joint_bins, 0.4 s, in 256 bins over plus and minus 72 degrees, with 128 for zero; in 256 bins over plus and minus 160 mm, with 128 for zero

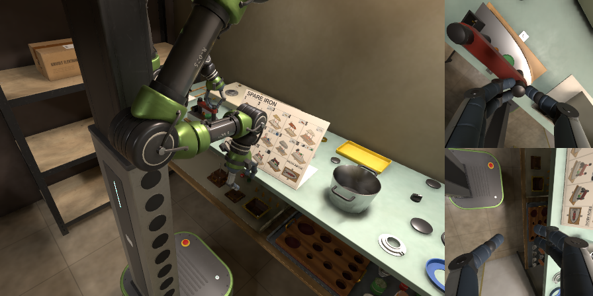R joints -3 -48 130 0 -104 1, 161 -217 164, 31 1 -95, 95 4 31, 49, tips 0 -34 146, 12 32 147, -12 32 147. L joints 18 -3 97 37 -78 112, 470 279 146, -1 0 -100, 67 -75 -1, 15, tips 0 18 144, 12 -14 146, -12 -15 146. Torso joints 839. Base. Camera -364 -641 775, 57 58 -59, 73 -68 4

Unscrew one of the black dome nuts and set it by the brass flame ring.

128 128 128 128 128 128 100 128 128 128 128 128 128 128 128 128 118 122 134 88 157 203 0 128 135 131 128 122 131 128 122 131 128 128 128 128
